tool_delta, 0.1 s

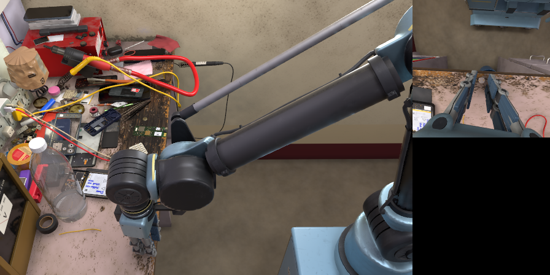R -140 794 384, 0 100 0, -17 0 -98, 27. Camera 1588, -1 75 66, 100 1 0

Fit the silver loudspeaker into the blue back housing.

R500500505
